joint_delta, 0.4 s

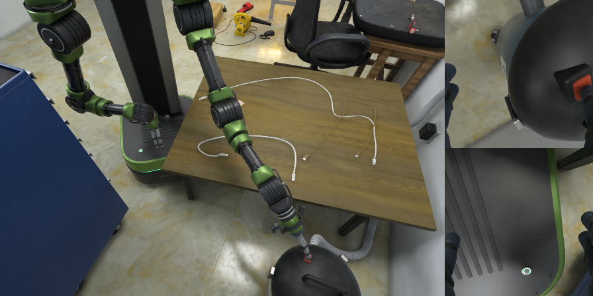R joints -54 -26 129 38 -113 69, 154 -14 352, 7 12 -99, 99 -11 6, 126, tips 0 -75 146, 12 74 147, -12 74 147. L joints 11 44 45 -21 -33 -155, 827 393 416, 29 13 -95, 87 38 32, 126, tips 0 77 144, 12 -74 147, -12 -74 147. Torso joints 150. Camera 1017 81 1350, -57 16 -81, 26 97 0

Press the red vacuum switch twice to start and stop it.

R502501499501498499500 L500494475485524518499t500496502
